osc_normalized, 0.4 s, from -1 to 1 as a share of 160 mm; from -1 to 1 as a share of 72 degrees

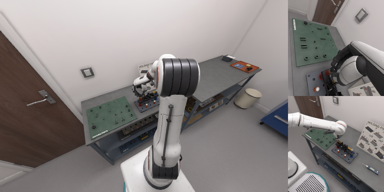R 564 -140 165, -1 1 -100, 69 72 0, 19, tips 21 46 176, 34 86 178, 9 86 177, -14 57 90, -30 56 80. Base. Head -28 45. Camera 13 116 745, 63 -34 -70, -47 -88 0

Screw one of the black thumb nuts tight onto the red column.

[-0.002, 0.006, -0.003, -0.002, 0.002, -0.421, 0.94, 0.000, 0.010, -0.001, 0.000, 0.000, 0.000, 0.000, 0.000, 0.000, 0.001, 0.005, -0.035, -0.003, 0.007, -0.028, 0.000, 0.000, 0.000, 0.000, 0.000]
